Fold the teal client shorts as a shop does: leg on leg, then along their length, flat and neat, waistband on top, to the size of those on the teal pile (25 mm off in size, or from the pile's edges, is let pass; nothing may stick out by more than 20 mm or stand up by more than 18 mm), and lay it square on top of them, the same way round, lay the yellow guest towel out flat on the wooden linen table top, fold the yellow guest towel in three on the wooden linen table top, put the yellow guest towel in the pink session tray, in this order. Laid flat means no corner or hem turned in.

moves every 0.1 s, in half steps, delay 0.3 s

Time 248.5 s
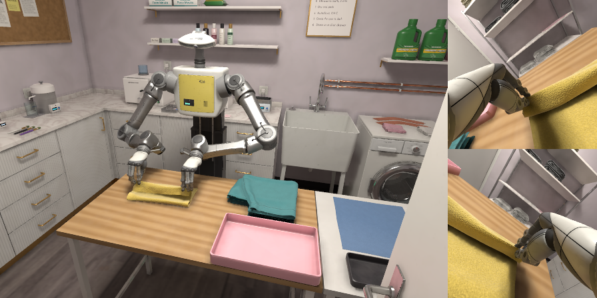C523 R402663538492591460482459410000t516536634i525550634m503553635r489551631e357645649 L461662523492591460518541589000t517458634i527444636m502447635r489451631e558618575

R502512511479500504500t505540480e510516532 L503516515481500505500t505461479
R502512511481500503500t505540480e513516531 L502514513481500505500t505461479
R501510508483500503500t505540481 L502512511483500505500t505461479
R501508506487500502500t505540480 L501508508487500504500t505461479
R501504504491498502500t505540480 L501506506491500502500t505461479
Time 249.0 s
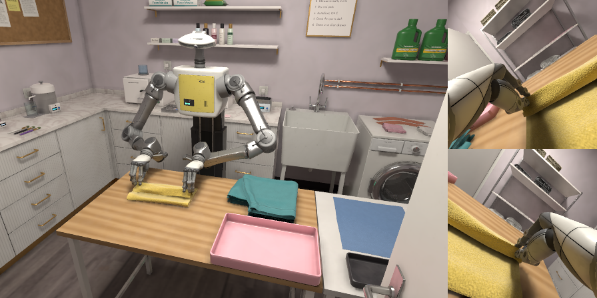C523 R402666540488581443484441421000t516536634i525550634m503553635r489551631e361650660 L462666526489581442516559579000t517458634i527444636m502447635r489451631e559626582

R501502504t505540480 Lt505462479
R500500502498500500500t505540480 Lt505462479
Rt505540480 Lt505462479
Rt505540480 Lt505462479
Rt505540480 Lt505462479
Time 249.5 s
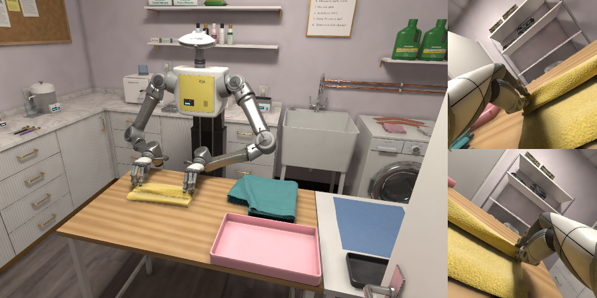C523 R402668541488577437486436424000t516536634i525550634m503553635r489551631e362652663 L462668527487577437515564575000t517458634i527444636m502447635r489451631e558629584

Rt505540480 Lt505462480
Rt505540480 Lt505462480
Rt505540480 L500498500t505462479
Rt505540480 Lt505462479
Rt505540480 Lt505462479
Rt505540480 Lt505462479
Rt505540480 Lt505462480
R500498500t504536484i495483491m502490495r500504501 L502498502502500498500t504466483i493522489m503508495r500494501
R500498500504500501500t500513495i500507501m503508500r499516503 L500498502504500499500t499491496i498500499m504491501r499480504e498492491
R500498500506500499500t496481501i503537504m502532503r500535503 L500498500506500499500t495524501i500469502m502468503r499460504
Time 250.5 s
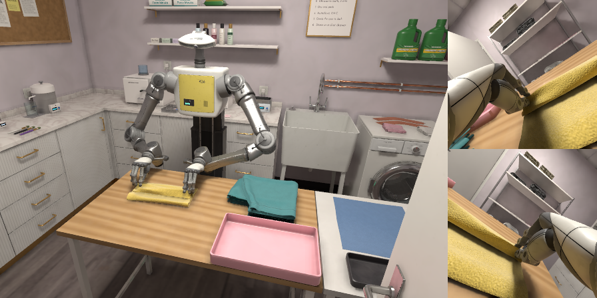C523 R402668541488577437485436425000t516536634i525550634m503553635r489551631e362652664 L462667527487577437515564575000t517458634i527444636m502447635r489451631e558629584

R500498502509500498500t494465500i502544502m502544500r499544500 L500498500509500498500t493540500i501461499m500461501r500461501
R500496502511500498500t494461500i500534499m502533499r501531497 L500496500511500498500t493543500i499467498m501469499r501469497
R500496500513500498500t497479499i498519497m501518498 L500496500511500498500t495531498i498481497m502483498
R500496498513500498500t499492499i498507498m501506499r500506498 L500496500513500496500t499510499i498493499m502492499r500493498
R498498500515500497500 L500498500515500497500
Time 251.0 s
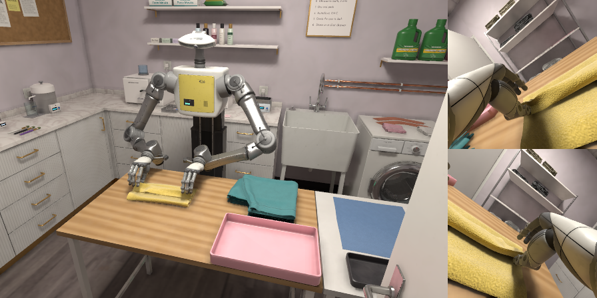C523 R402668541489581442484441421067t512509635i526592637m506593636r488594633e361651662 L462668527488581442516559579065t512490634i527408637m505409637r489407633e558627582

R498496500519500495500r500502500 L498498502519500495500
R500494498521500496500t500497499 L498496502521500496500
R500496498521500496500 L498496500521500496500t500501500e495480481
R500496498521500496500t500499500 L498494500521500496500t500499501
R500496500521500496500t500501501 L500494500521500496500t500498501
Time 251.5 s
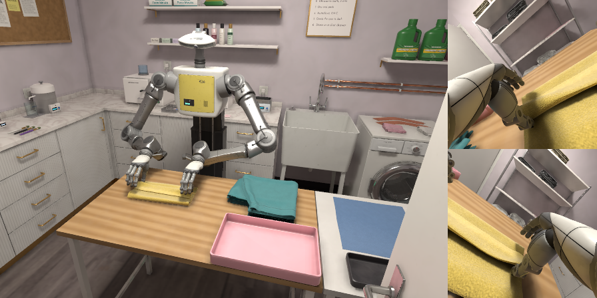C523 R402668540491589455483454413081t511502634i525599636m507599635r489600631e359648656 L462668527491589456517545587082t510499633i525400636m507401636r489400631e558624580

R502494500521500496500 L500496500519500495500t500498500
R502494498519500497500t500502500 L500496500519500495500
R500496498519500497500 L498496500517500495500
R498498498517500497500e494482468 L498496500517500497500
R498498500517500497500 L498498500517500497500
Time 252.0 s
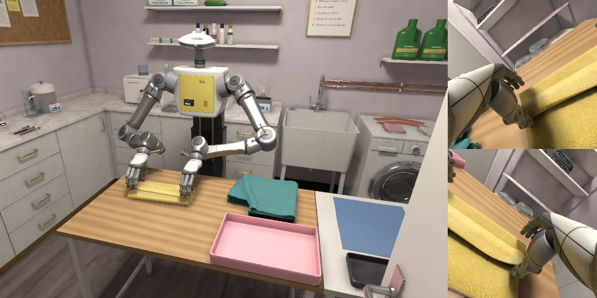C523 R402667540494596471482470406081t511502634i525599636m507599635r489600631e358645649 L462668527494596471519529594080t511498634i525401636m507401636r489400631e558620576

R500496500515500497500 L500498500515500497500
R500496500515502497500 L498496500515500497500
R500496500513502496500 L498496502513500496500e490482486
R502496500511500498500 L498498502511500498500
R502498500508498499500 L500498502509500498500
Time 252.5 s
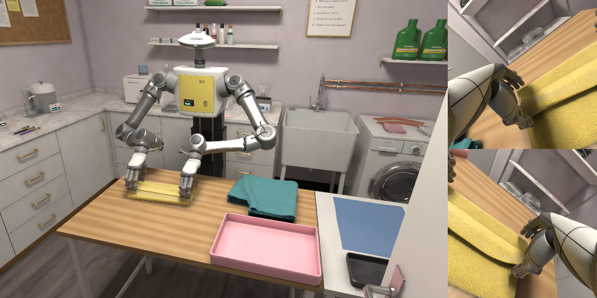C523 R402668540497599487481487403080t511503634i525599636m507599635r489600631e357641641 L461668527497599488519513597080t511498634i525401636m507401636r489400631e556616573

R500498500506500499500 L500496502506500499500
R500496500504500499500 L500496502504500499500
R502498502504500499500
R500498502 L499498504502500498500
R500498502502500500500
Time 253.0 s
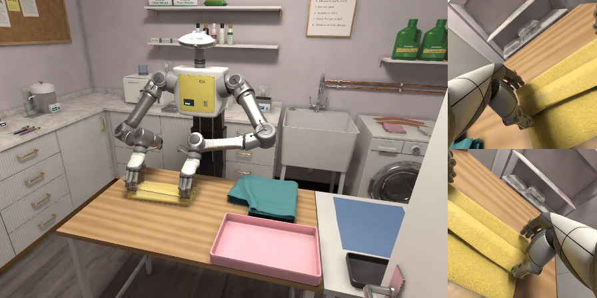C523 R402667540499600494480494402080t511503634i525599636m507599635r489600631e357639638 L461667527499600495520505598080t511498634i525401636m507401636r489400631e555614571

L500498502502500500500
hold
L500498502
hold
hold
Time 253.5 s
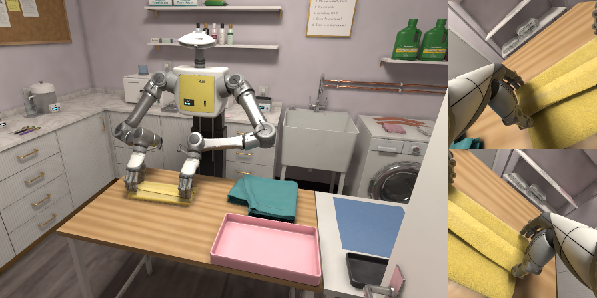C523 R402667540499600496481496402080t511503634i525599636m507599635r489600631e357638637 L461667528500600497520503598080t511498634i525401636m507401636r489400631e554613570

R502498502
R504498503 L499500504
R505500505
R507500507502502498500 L497500506
R506500509 L497502508502500500500
R508502510 L497502508
R510504510502500500500 L497504508502500498500
R510504510504500499500 L496504509
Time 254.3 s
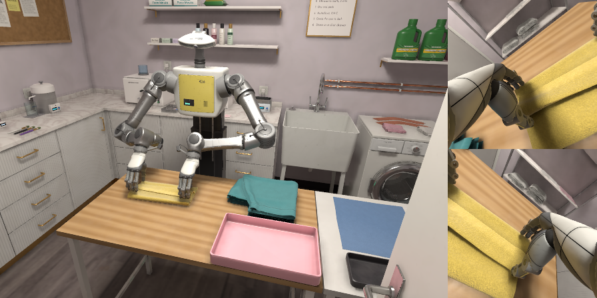C523 R404668541499600497480497402080t511503634i525599636m507599635r489600631e358639637 L460668528499600497520503598080t511498634i525400636m507401636r489400631e554614570

R510504512 L496506511502502498500
R512506512502502498500 L496506511
R512508512 L496508511502500500500
R510510512 L496508511
R508508512 L497508514
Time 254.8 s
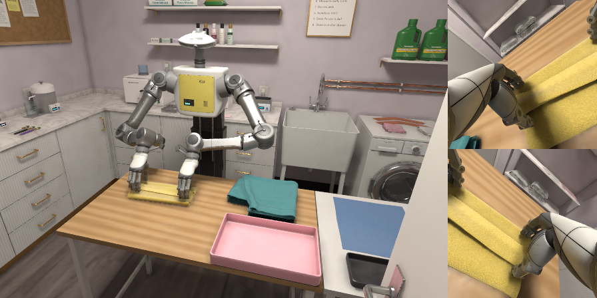C523 R406669544500600500480500402080t511503634i525599636m507599635r489600631e360640638 L459669530500600499520501598080t511498634i525401636m507401636r489400631e553615571

R508504514 L497504514
R507502518 L499502516
R505502519 L501500518
R505500519 L504498521
R505498519 L505498519
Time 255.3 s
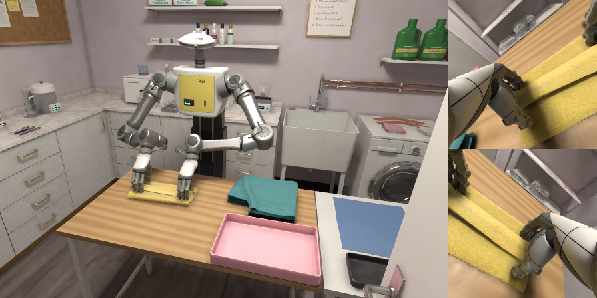C523 R408671546500600500479500402080t511503634i525599636m507599635r489600631e361642640 L458672533500600500520500598080t511498634i525400636m507401636r489400631e552616571

R505498519 L505500519e504498501
R505500519 L503500519
R505500519e493498503 L503498519
R505498519e493500503 L504498521
R505496517 L505498519
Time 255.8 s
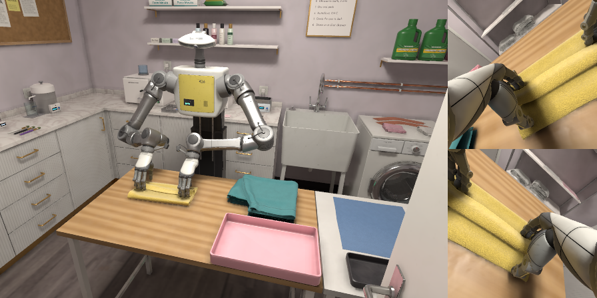C523 R410671551500600500479500402080t511503634i525599636m507599635r489600631e360644643 L459672538500600500520500598081t511498634i525401636m507401636r489400631e553617573

R505498517 L505498519
R505498519 L505498519
R505498519 L505498519
R503500519 L503500519
R503500519 L503500519
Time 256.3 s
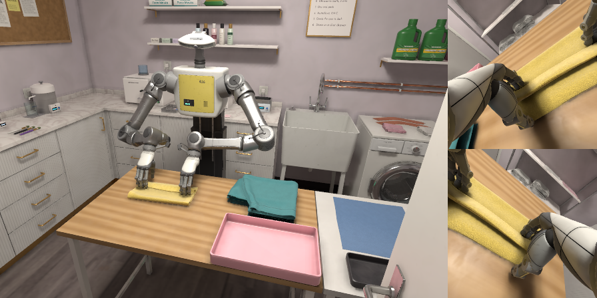C523 R411672555500600500479500402080t511503634i525599636m507599635r489600631e359644645 L460672542500600500520500598081t511498634i525401636m507401636r489400631e554619574

R503500517 L503498519
R503498517 L505498517
R503498515 L505498515
R504498513 L503498515
R502498511 L502498513
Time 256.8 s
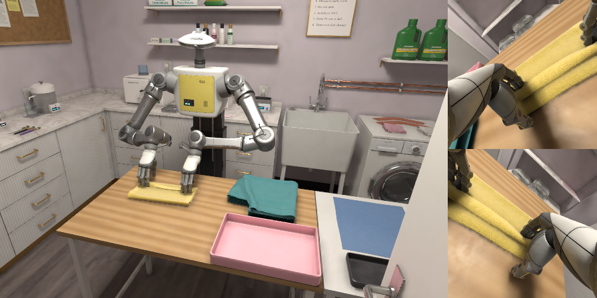C523 R412672560501600500479500402080t511503634i525599636m507599635r489600631e359646649 L461672547500600500520500598081t511498634i525400636m507401636r489400631e556620575

R502498511 L502500511
hold
R501500506 L501498506
L501498504
hold
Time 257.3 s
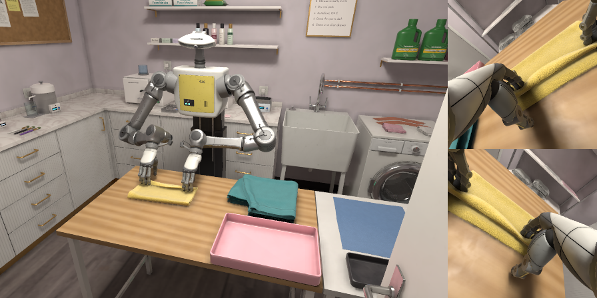C523 R412671563500600500479500402080t511503634i525599636m507599635r489600631e359646650 L462672550500600500520500598081t511498634i525400636m507401636r489400631e556621576

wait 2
R501498504 L501498504
R503496507 L501498508
R502496511 L502498513e502496498
R503498515 L503498515
R503498519500500502500 L505496517500502500500
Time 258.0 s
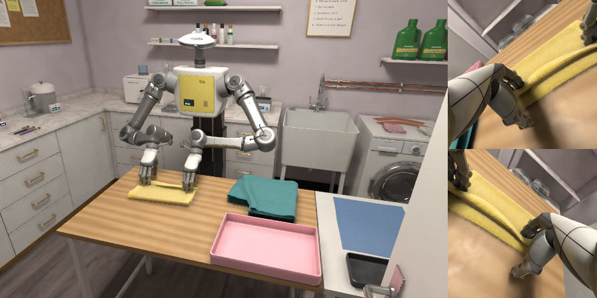C523 R412672564500600500479500402080t511503634i525599636m507599635r489600631e359646651 L462672551500600500520500598081t511498634i525400636m507401636r489400631e556622577

R504498521 L506498521
R504498521 L506498523
R504498521 L506496523
R504498521 L506496523
R504498521 L506498523
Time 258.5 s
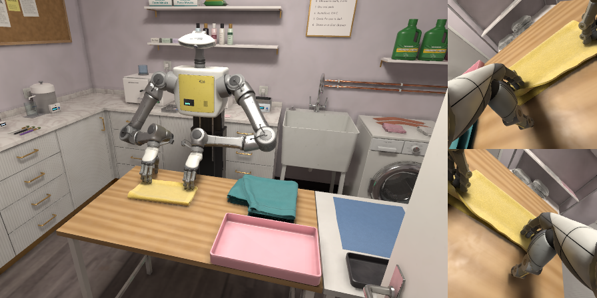C523 R413671567500600500479500402080t511503634i525599636m507599635r489600631e359647653 L463672555500600500521500598081t511498634i525400636m507401636r489400631e558622578

R504498521 L503500525
R504498521e495498507 L503500525
R504498521 L503498525
R504498521 L504498523
R504496523 L506496523e500502500
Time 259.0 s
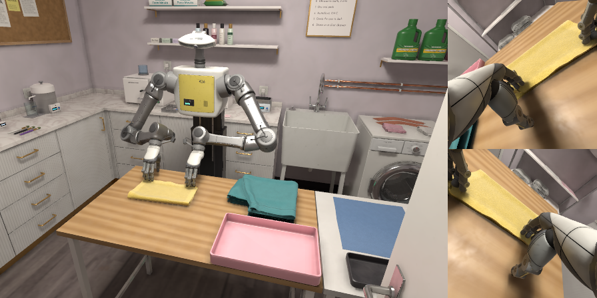C523 R414671572500600500479500402080t511503634i525599636m507599635r489600631e359648656 L464671560500600500521500598080t511498634i525400636m507401636r489400631e558624579

R505494525 L506494523
R506490523 L504490523
R505488519 L504490521
R503486515 L503486517
R504484513 L504484513
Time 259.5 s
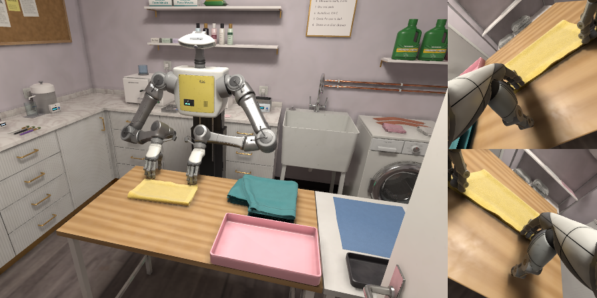C523 R415670578500600500479500402080t511503634i525599636m507599635r489600631e359649659 L465671566500600500521500598080t511498634i525400636m507401636r489400631e559625580

R502484511 L502482511
R502484509 L502484509
R501486506 L501488506
R501490504 L501490504
R502494502
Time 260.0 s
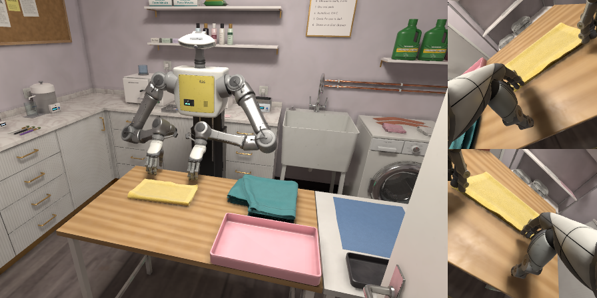C523 R416667582500600500479500402080t511503634i525599636m507599635r489600631e359649660 L466667570500600500521500598080t511498634i525400636m507401636r489400631e558626581

hold
hold
R500498500 L499498496
R498498498 L498498487
R495496493 L496500477e502484490
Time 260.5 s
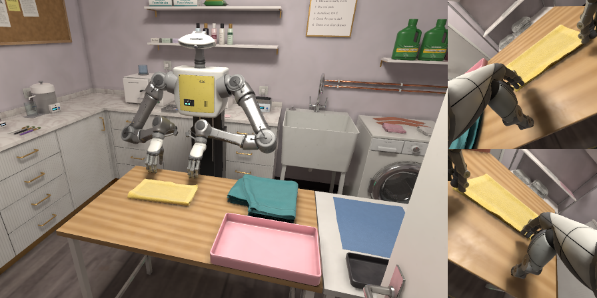C523 R416665582500600500479500402080t511503634i525599636m507599635r489600631e359649659 L466665570500600500521500598080t511498634i525400636m507401636r489400631e558625581

R494496489 L495500471e500482488
R495498485500498500500 L498500469e502484488
R495500483 L499500471
R493498480 L502502476
R494498479 L503504482
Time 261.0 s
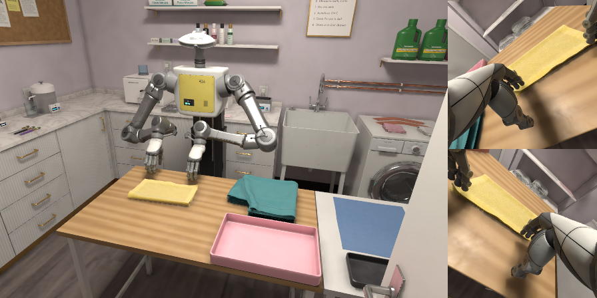C523 R415665579500600500479500402080t511503634i525599636m507599635r489600631e359648658 L465666564500600500521500598081t511498634i525400636m507401636r489400631e558622578

R492498476 L502510488
R491500474e493488482 L504516491
R491502474 L509520496
R490504476 L512520500
R491504480 L517516509
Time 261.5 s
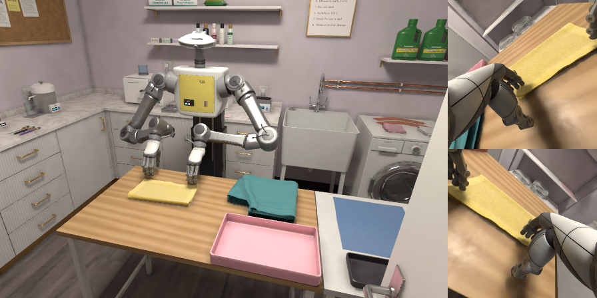C523 R413665573500600500480500402080t511503634i525599636m507599635r489600631e358647654 L466668559500600500521500598081t511498634i525400636m507401636r489400631e560621578

R495506485 L520512514
R496506491 L516510513
R499506496 L510506510
hold
R500500500
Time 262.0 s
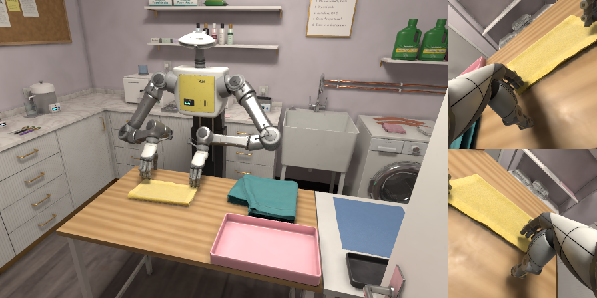C523 R411667568500600500480500402080t511503634i525599636m507599635r489600631e358646652 L470673561500600500521500598081t511498634i525400636m507401636r489400631e564623582

L502500502
Lm500500499
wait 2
L500500502
L500502502i500501499m499500500
L500504502
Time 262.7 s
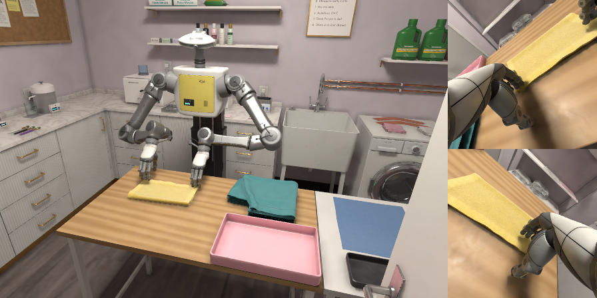C523 R411667567500600500480500402080t511503634i525599636m507599635r489600631e358646652 L471673561500600500521500598081t511498634i525400636m507401635r489400631e565623582

L500504502
L500504502m500501501
L502504502
Li500501501
hold
L500504502i499501501
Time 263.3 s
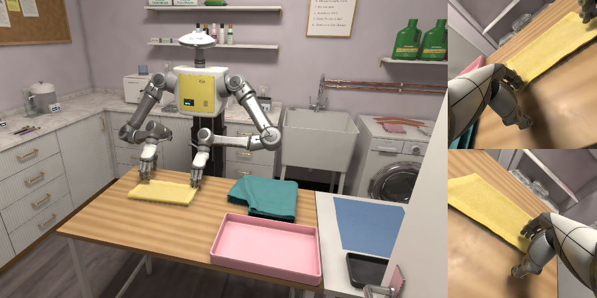C523 R411667567500600500480500402080t511503634i525599636m507599635r489600631e358646652 L470674561500600500521500598081t511498634i525401635m506400635r489400631e565623583

hold
hold
hold
L502504502
L502506502
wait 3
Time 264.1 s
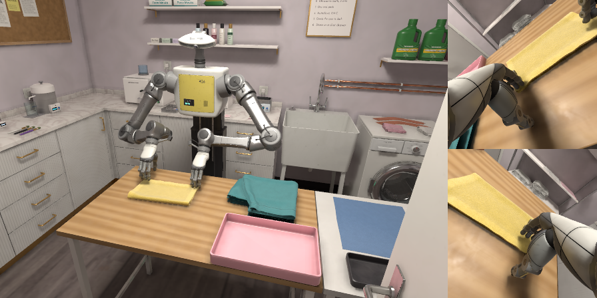C523 R411667567500600500480500402080t511503634i525599636m507599635r489600631e358646652 L470674561500600499521501598080t511498634i525401636m506401635r489400631e565623583

hold
L502496502
L500488502504498499500i500500499
L500482500
L498478500504500499500
L492478497
L487482492i500500501m500499500
L482486487
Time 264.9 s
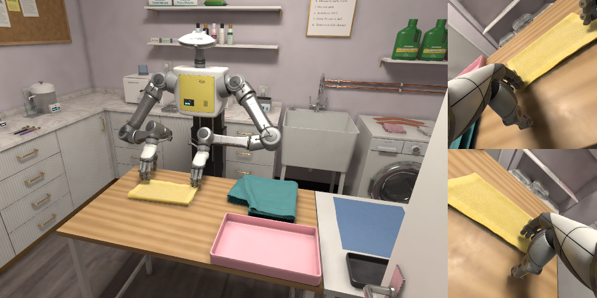C523 R411667567500600500480500402080t511503634i525599636m507599635r489600631e358646652 L470672561500600501520499598080t511497634i525401635m506401636r489400631e564622582

L477490483
L477494483
L482496487
L491496494
hold
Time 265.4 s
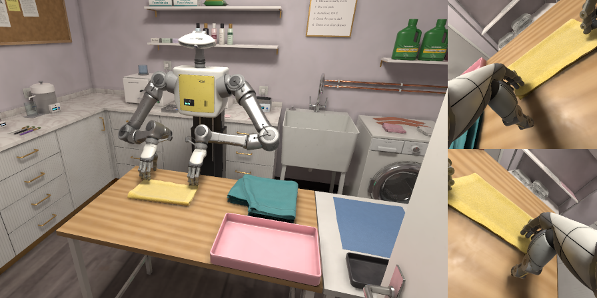C523 R411667567500600500480500402080t511503634i525599636m507599635r489600631e358646652 L467668558500600502521498598080t511497634i525401636m506401636r489400631e561622579

hold
hold
hold
L500500502
hold
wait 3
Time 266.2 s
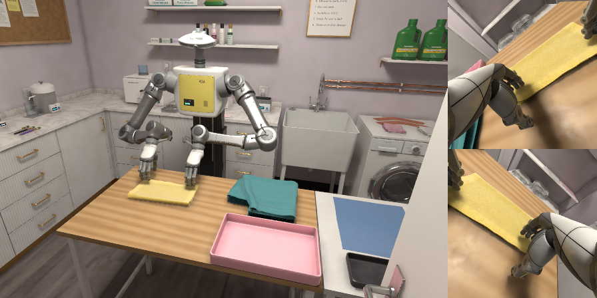C523 R411667567500600500480500402080t511503634i525599636m507599635r489600631e358646652 L464668556500600502521498598080t511497634i525401636m506401636r489400631e558622578

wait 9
R500504502 L500502502
R500508502 L500506502
R500512502 L502510502498498500500e500500500
R502514502500502498500 L502512502
R502518500 L500514500498500502500
R500516500 L500514502
R500512502 L502512502
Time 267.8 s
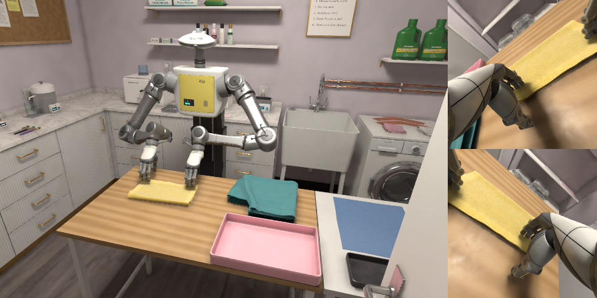C523 R411670567500600500479500402080t511503634i525599636m507599635r489600631e358646653 L464670556501600501520499598080t511497634i525401636m506401636r489400631e558622578

R500510502 L502510502
hold
Lm500501500
hold
Rm500501500 Li500500499
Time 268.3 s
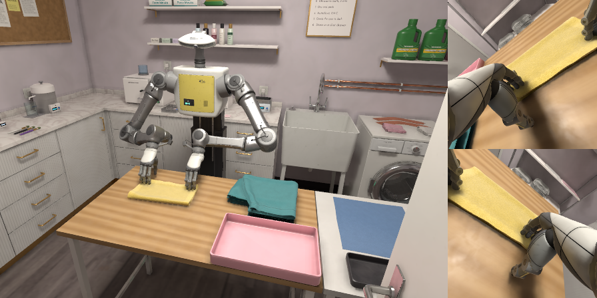C523 R411673567500600500479500402080t511503634i525599635m507599635r489600631e358647655 L464673556500600500520500598081t511497634i525401636m506400636r489400631e559623579

hold
Ri501501500 L500500502
R500502502 L500502502m500501500
hold
Rm499501501
Li500500501
L500502502m500501500
hold
Li501500500
R500502500 L500502502
hold
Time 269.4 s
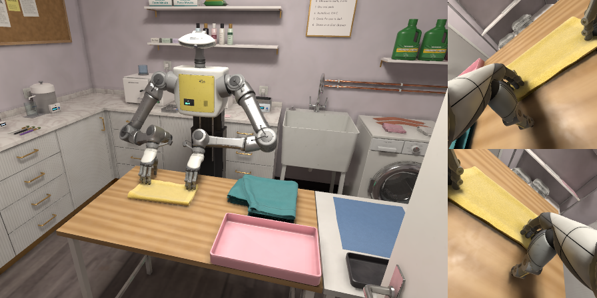C523 R411673567500600500479500402080t511503634i525599636m506599636r489600631e358647655 L464673556500600500520500598080t511497634i525401636m507401635r489400631e559624579

Rm499501500
R500502502i500500499 L500502502
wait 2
R501502504 L501502504
R501502508i500500501m500502500 L501502508
R502500511 L502502511
R504500513 L504502513i500501500
R503502515m500499500 L503502515
R503502515i499498500m500498500 L503502515i499501500m499502501
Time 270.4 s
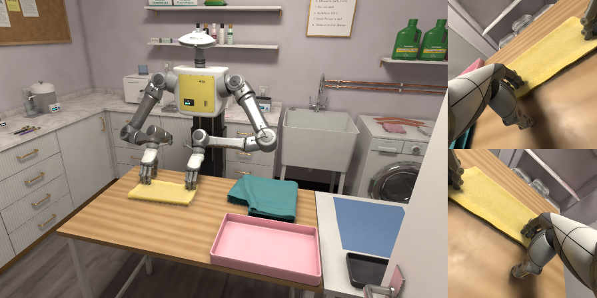C523 R411673568500600500479500402082t511503634i525601635m506601635r489600631e358647656 L464674557500600499520501598081t511497634i525400635m507400635r489400631e559624580

R504500513m500497500 L504502513
R504500511i500497500 L502502509m499503501
Rm500497500 L503502507i500502500
Ri500498501m500497500 Lm500503500
Lm500503500
